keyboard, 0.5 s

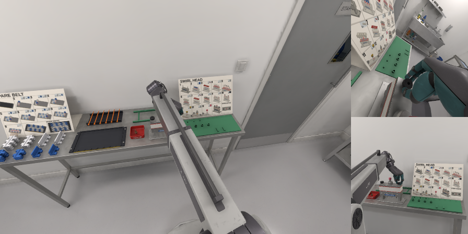R 0 624 691, 0 100 2, 100 0 -9, 21, tips 15 29 122, 24 65 123, 6 66 123, -8 29 64, -17 31 57. Base. Head -12 43. Camera 786, 0 68 73, 100 0 0

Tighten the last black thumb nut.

> r1 e2 z8 thumb 0 -15 3 index 0 10 1 middle 0 10 2 ring 0 0 1
